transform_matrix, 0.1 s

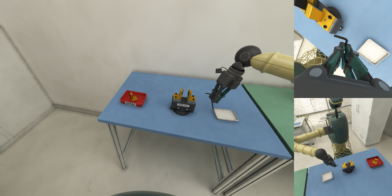R 668 -305 151, -4 26 -97, 22 -94 -26, 5. Base. Camera 135 8 550, 78 8 -63, 10 -99 0
matrix: 0.975 0.219 -0.040 0.668 0.221 -0.940 0.259 -0.305 0.019 -0.261 -0.965 0.151; gripper: 0.005
base: 0.000 0.000 0.000

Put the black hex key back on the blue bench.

matrix: 0.968 0.095 -0.233 0.682 0.133 -0.980 0.152 -0.306 -0.214 -0.178 -0.961 0.120; gripper: 0.000
